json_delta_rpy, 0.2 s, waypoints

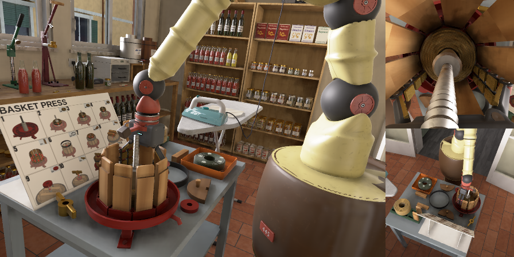R 516 -191 88, 0 0 -100, 62 -78 0, 123. Base. Camera 644 467 460, -36 -89 -29, -93 34 11

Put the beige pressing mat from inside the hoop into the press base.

{"arm": {"position": {"x": -0.3, "y": -0.1, "z": -4.7}, "rotation": {"roll": 0.0, "pitch": -0.1, "yaw": 0.0}, "grip": 0.86}, "base": {"forward": 0.0, "left": -0.1, "turn_left": 0.0}}
